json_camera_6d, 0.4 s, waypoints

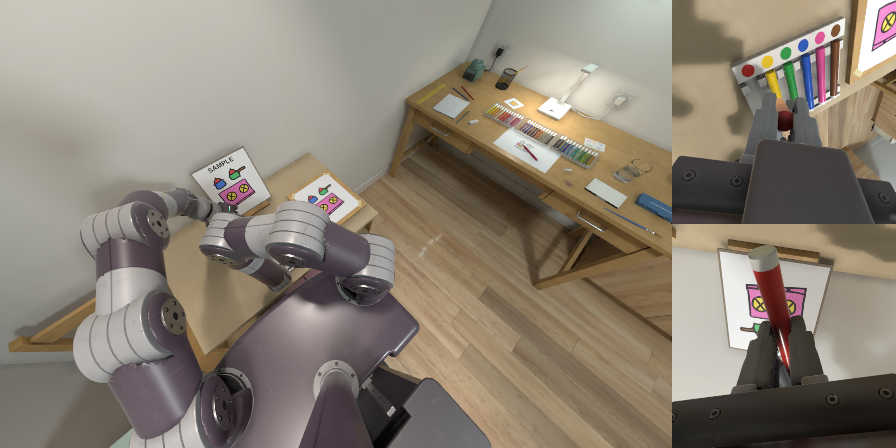R -290 44 827, -52 -54 66, -73 68 -1, 16. L -323 6 806, 47 30 83, 83 -46 -31, 16. Base. Camera 860, 0 -48 -88
{"right": {"position": [-0.290, 0.044, 0.827], "rotation": [0.447, 0.486, 0.750, -0.730, 0.683, -0.007], "gripper": 0.016}, "left": {"position": [-0.323, 0.006, 0.806], "rotation": [-0.291, -0.835, 0.467, 0.832, -0.462, -0.307], "gripper": 0.016}, "base": [0.000, 0.000, 0.000]}

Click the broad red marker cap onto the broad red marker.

{"right": {"position": [-0.292, 0.042, 0.824], "rotation": [0.441, 0.482, 0.757, -0.731, 0.683, -0.009], "gripper": 0.000}, "left": {"position": [-0.313, 0.018, 0.816], "rotation": [-0.291, -0.833, 0.470, 0.828, -0.466, -0.313], "gripper": 0.000}, "base": [0.000, 0.000, 0.000]}
